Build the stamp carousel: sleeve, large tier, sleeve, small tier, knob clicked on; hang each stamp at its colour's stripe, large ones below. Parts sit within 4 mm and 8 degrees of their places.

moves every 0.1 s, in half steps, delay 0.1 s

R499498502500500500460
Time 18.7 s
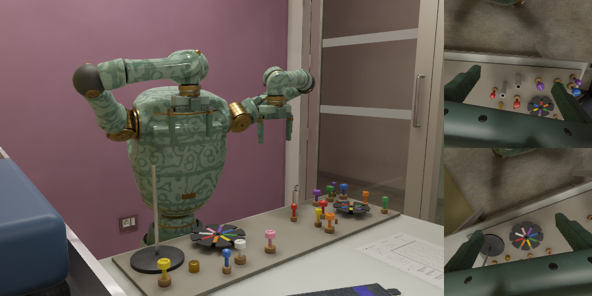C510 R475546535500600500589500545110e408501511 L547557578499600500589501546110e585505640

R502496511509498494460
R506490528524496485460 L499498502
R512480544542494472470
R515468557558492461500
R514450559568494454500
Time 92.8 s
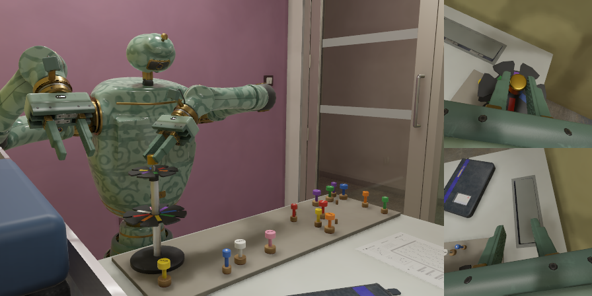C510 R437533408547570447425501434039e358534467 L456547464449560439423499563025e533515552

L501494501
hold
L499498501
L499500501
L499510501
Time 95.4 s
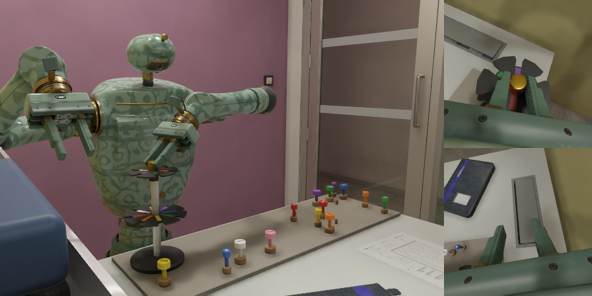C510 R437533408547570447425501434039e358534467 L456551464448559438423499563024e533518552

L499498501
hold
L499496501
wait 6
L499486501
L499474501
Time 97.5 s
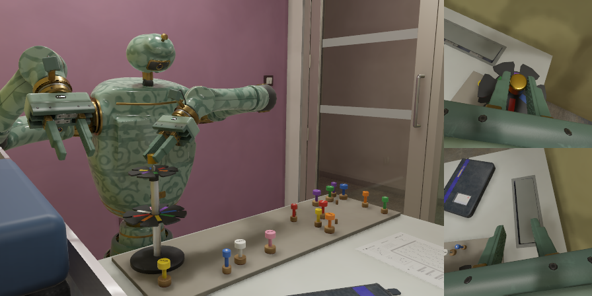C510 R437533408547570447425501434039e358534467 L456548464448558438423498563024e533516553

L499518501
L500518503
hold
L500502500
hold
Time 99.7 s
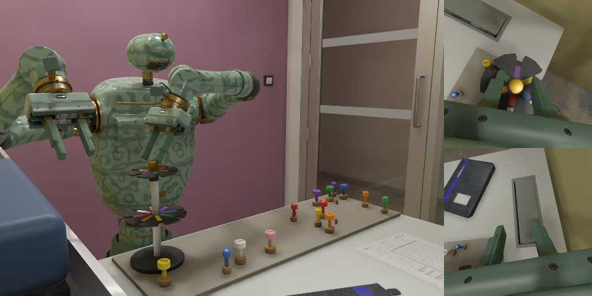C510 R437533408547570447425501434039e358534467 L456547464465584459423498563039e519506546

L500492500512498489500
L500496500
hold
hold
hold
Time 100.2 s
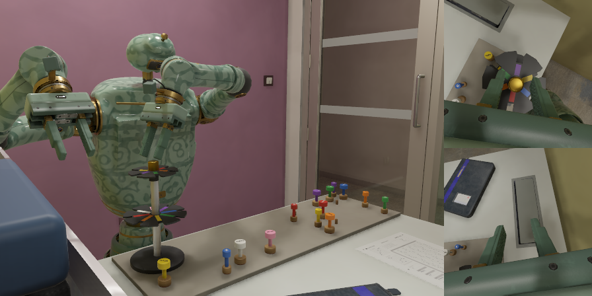C510 R437533408547570447425501434039e358534467 L456546464470589465422498563039e512503543

L499500501500500500461
hold
hold
hold
L499502501
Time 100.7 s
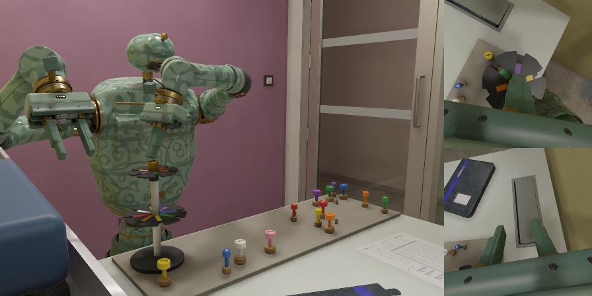C510 R437533408547570447425501434039e358534467 L456547464470589465422498563000e512503543

L499508501
L500514500
L499514499
L499518499
L499524499
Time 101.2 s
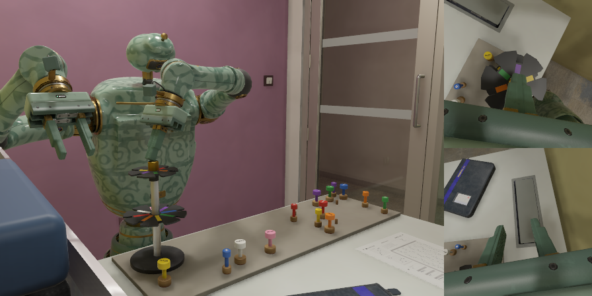C510 R437533409547570447425500434039e358534467 L456548464470589465422499562000e513504543

L499528499
hold
hold
hold
L499510499
L500496500
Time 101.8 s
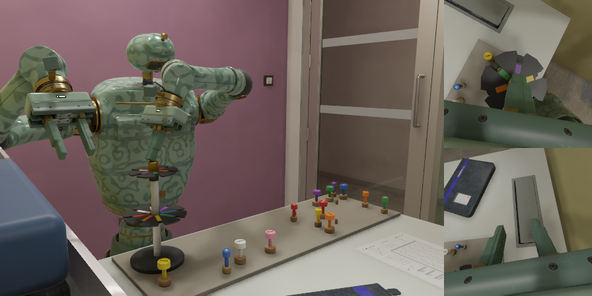C510 R437533409547570447425500434039e358534467 L456548464470588464422499562000e513505543

L500492503
L500494503500500500536
L500496503
hold
hold
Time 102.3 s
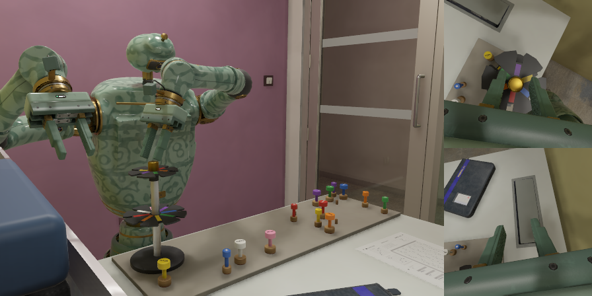C510 R437533408547570447425501434039e358534467 L456547464470589465422498563036e513504543

L499500501
L502508504
L503518505
L503520505
L503518505
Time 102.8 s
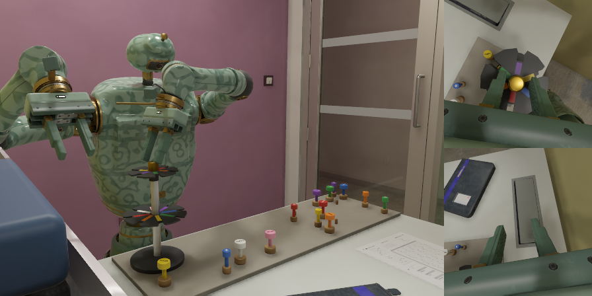C510 R437533408547570447425501434039e358534467 L456550464470589465422498563036e514505543

L502510504
hold
L499500501
L499500501500502500497
hold
L500498500500500500497
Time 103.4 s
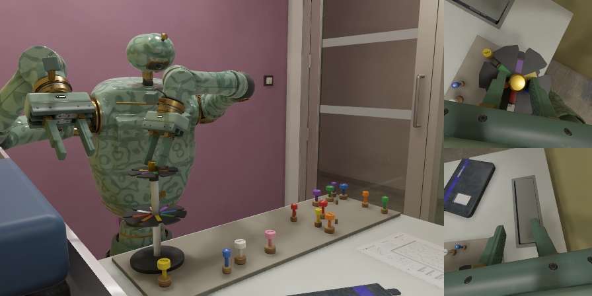C510 R437533408547570447425501434039e358534467 L456552465470589465422498563033e515507543

hold
L500498503500500500497
hold
L499500501500500500497
hold
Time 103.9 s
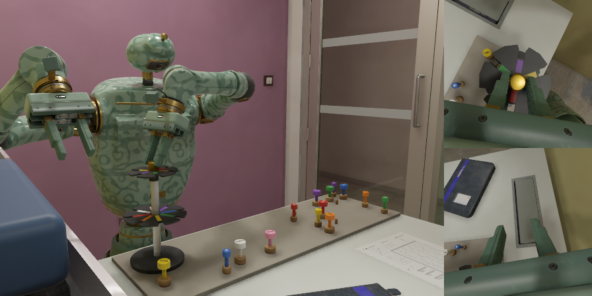C510 R437533408547570447425501434039e358534467 L457552465470589465422498563027e515507543

L499500501
hold
hold
hold
L499498501
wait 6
L499498501500500500514
hold
hold
hold
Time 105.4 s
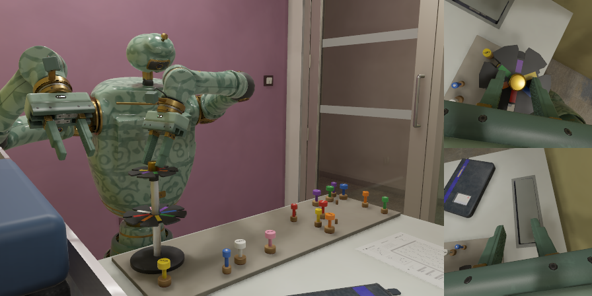C510 R437533408547570447425501434039e358534467 L456552465470589466422498563039e515507543

hold
L500500500
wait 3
L506476511
L518458519
L550470525493490502500e550474537
L580496531489480503500e580486555
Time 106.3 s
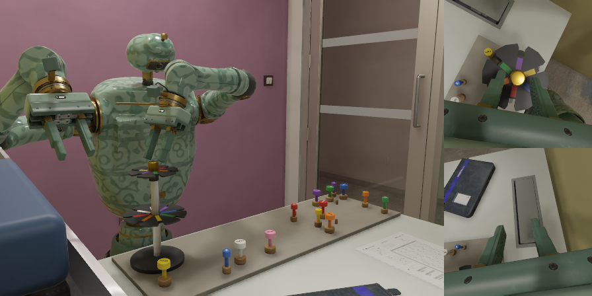C510 R437533408547570447425501434039e358534467 L458547467470589465422498563039e517504545

L598520531485474505500e590500564
L599534527485474505500e585514564
L596544524485474505500e575520564
L596550524485472505500
L591554524483472504500
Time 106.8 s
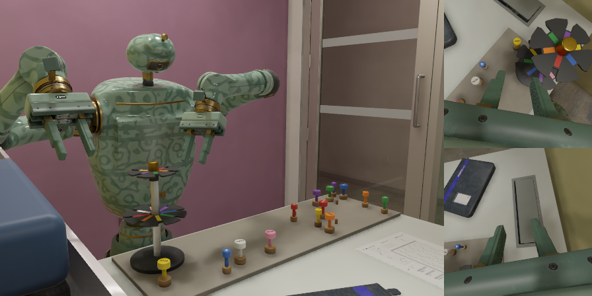C510 R437533408547570447425501434039e358534467 L483553474476582447410502544039e539505562

L586562523483472504500
L583568521483472504500
L580572518483472504500
L578576518483472504500
L576576520483472504500
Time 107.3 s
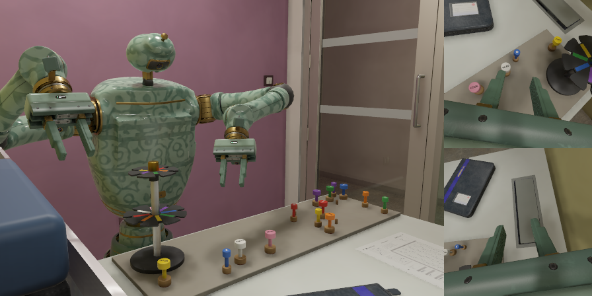C510 R437533408547570447425501434039e358534467 L507571479489571431402502518039e553518577

L573574520483472504500
L572570518483474504500
L557556514487480502500
L539540510492486501500
L519520506494492500500
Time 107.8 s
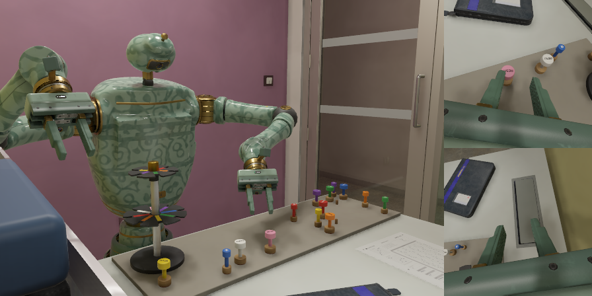C510 R437533408547570447425501434039e358534467 L526590484504561421400499494039e558538589

L506504502
hold
hold
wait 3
L499498499
hold
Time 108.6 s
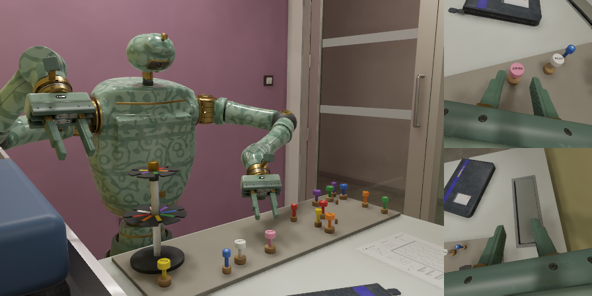C510 R437533408547570447425501434039e358534467 L529593484507559420400498490039e558541591

L500498500
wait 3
R503500500500502497500
R508500497501504493500
R517502493502506489500
R522502490502508483500
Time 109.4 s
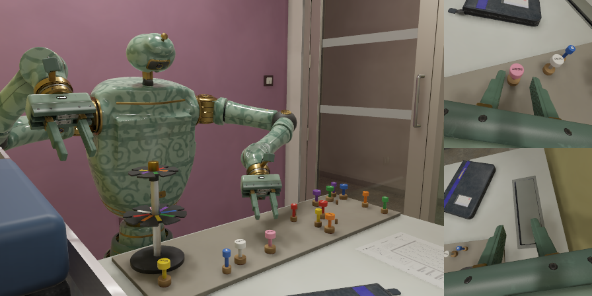C510 R438533408548569446424503435039e359534467 L529593484507559420400498490039e558541590

R528502487501510477500
R533502484501512474500e507510498
R539502481502514470500e507508498
R543502479504514466500e510514498
R547502477503512460500e511520499
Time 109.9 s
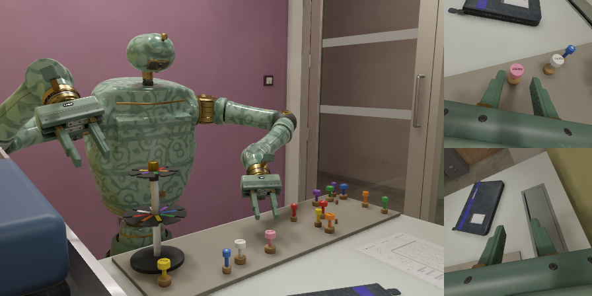C510 R447534404556560443420521444039e361537466 L529593484507559420400498490039e558541590

R551500479502512456500e511524499
R551498481501512453500e514524499
R554496484501508450500e513528501
R553494488501504448500e514528502
R552494495502500446500e513532503
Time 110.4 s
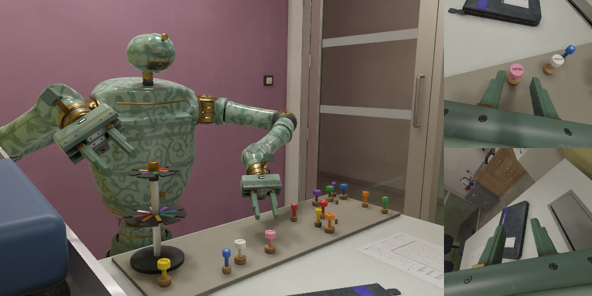C510 R461534398570535438431555453039e365543466 L529593484507559420400498490039e558541590

R553492504502494446500e514532505
R547486510495490448500e514532505
R532468507480488456500e513526503
R516452503461490468500e510518504
R506446505449490482500
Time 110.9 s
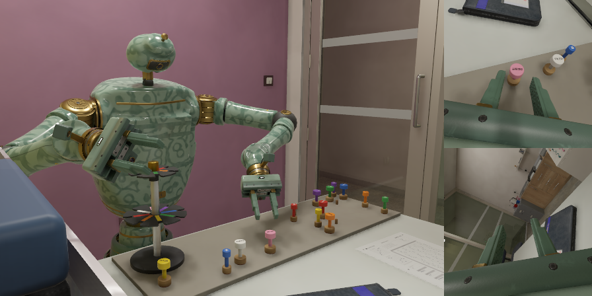C510 R473530398582497443466578447039e369551467 L529593484507559420400498490039e558541590

R502450515444488493500
R503464524443486501500e506504500
R508482534444482506500e508504499
R514504542447478514500e508504499
R515522546452476521500e508502499
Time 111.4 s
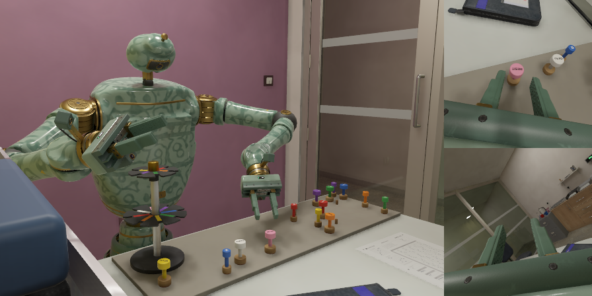C510 R475520403587467463480544413039e371552467 L529593484507559420400498490039e558541590

R517542547458474527500e508500499
R514558545461474532500e507500498
R508574539467474537500e507500498
R502584531474476541500e507498498
R493590526480478541500e507498498
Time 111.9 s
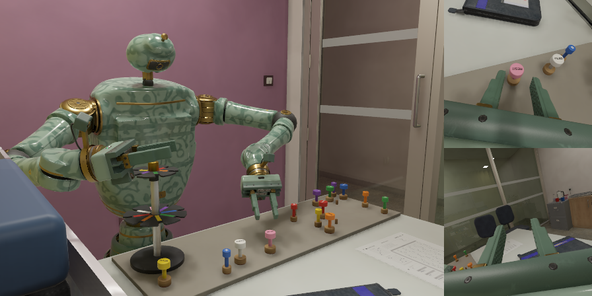C510 R479533414599484496497504400039e373553467 L529593484507559420400498490039e558541590

R486594522484478542500e507498498
R480592517488482543500e507498498
R474588511491486543500e504498498
R468582506494488540500e504496498
R465574504498490538500e505498497
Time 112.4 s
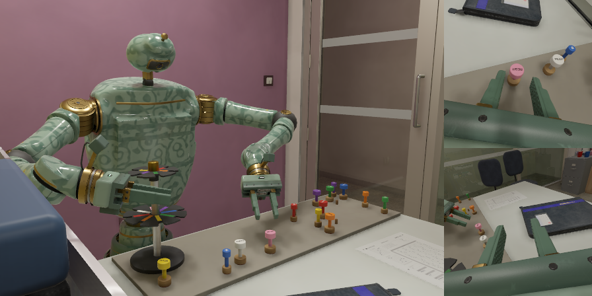C510 R475558419596523513516492402039e374553466 L529593484507559419400498490039e558541590

R466564502498492536500e507498498
R467554501499494531500e506498500
R469544499500496527500e506498500
R473536500501498523500e501498499
R479526500501500517500e500498500
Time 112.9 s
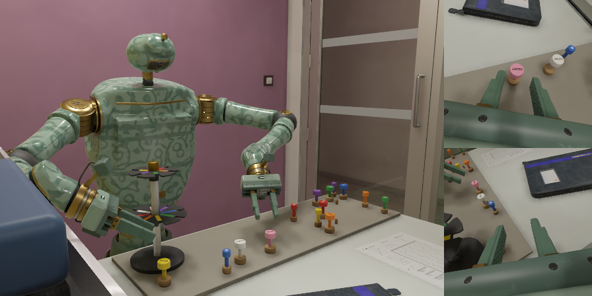C510 R466576419584551519524497403039e376553466 L529593484507559420400498490039e558541590

R486518501501500511500
R492508501
hold
hold
hold
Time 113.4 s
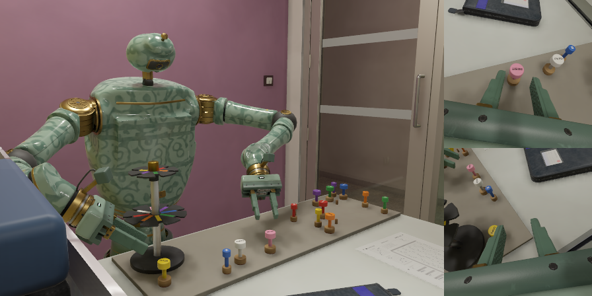C510 R462580419579558520524500403039e376552466 L529593484507559420400498490039e558541590

R499504510500494500500 L501508487
R498510517500488500500 L504520471
R499518523501482501500 L505526464
R498524530501476501500 L504524466
R496526534501472499500 L503520473
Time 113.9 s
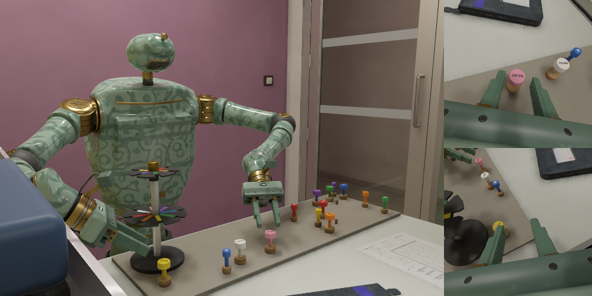C510 R462583423576559528534500406039e377553466 L529597478507559420400498490039e556543586

R495526536501472499500 L502514480
R495526536500474500500 L501506490
R495524530500476500500 L500500500500498500485
R496516523501482501500 L500498503
R498510517501488501500 L499498501500500500500
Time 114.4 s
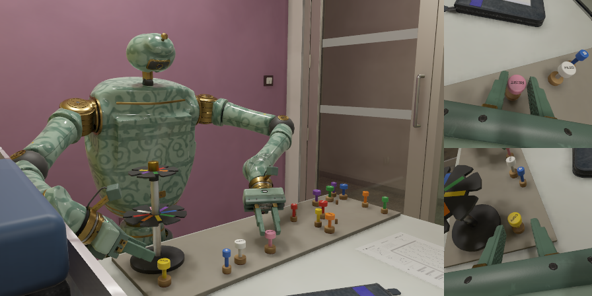C510 R461590432568558546556500417039e382553466 L530600474507559420401498489026e554545582

R498506509500494500500
hold
hold
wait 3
L488482505
L472464510
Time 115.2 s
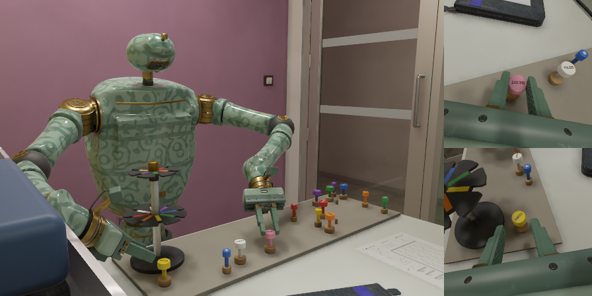C510 R461592433566558548559501419039e384553466 L530600474507559420401498490026e554545582

L445460523
L418466535
L406470540
L403470540
L405468541
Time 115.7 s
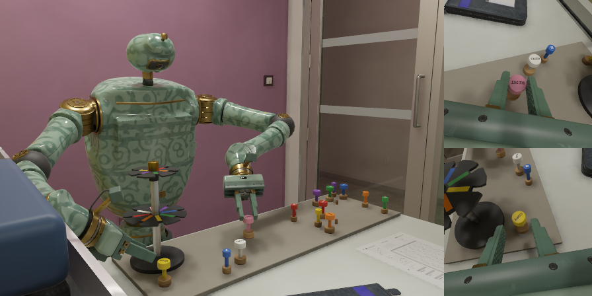C510 R461592433566558548559501419039e384553466 L513591481507559420401498490026e554544581

L403468540
L403470540
L403470540
L401472533e456502432
L398474524
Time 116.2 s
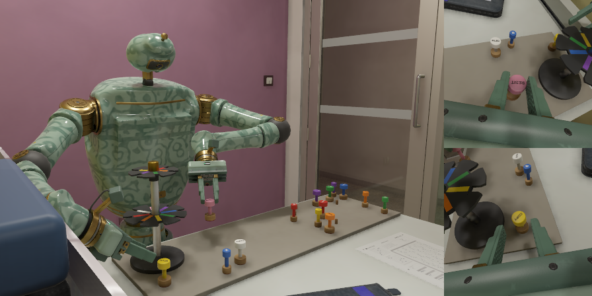C510 R461592433566558548559501419039e384553466 L487583493507559420401498490026e548546570

L396478509
L396482493
L400488478
L406492467
L427496470
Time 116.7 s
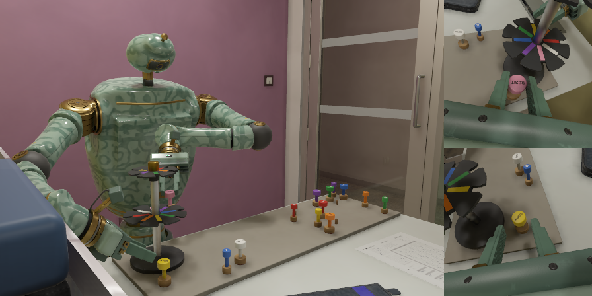C510 R461591433566558548559501419039e384554466 L460578493507560420401498490026e527547549

R500498503 L451498480
L477498490
hold
hold
hold
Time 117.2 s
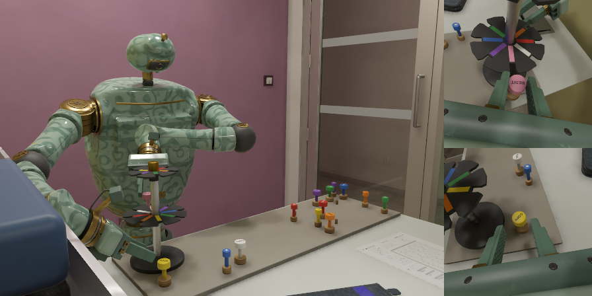C510 R461591433566558548559501419039e383554466 L448577488507560420401498489026e516547542

hold
hold
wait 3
L506502487
L511502472501500501500
L512504471
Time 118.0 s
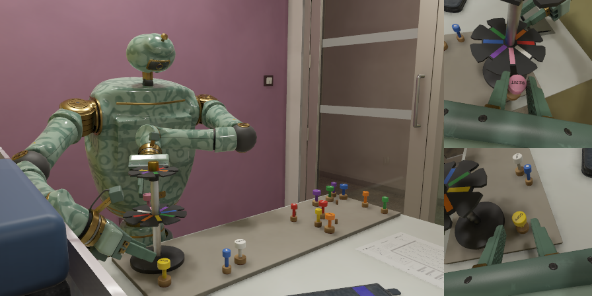C510 R461591433566558548559501419039e383554466 L449578486507560420401498490026e516547543

L512504471
L511502472
L511502478500502500500
L515500492500508500500
L521500503500514500500
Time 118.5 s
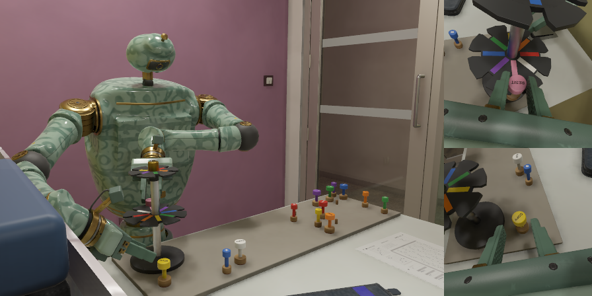C510 R461592433566558548559501419039e383554466 L452579479506561421400498491026e518546543

L526500507499516499500
L527500505499518499500
L528500501500518500500
L528500498500518500500
L525500496500518500500
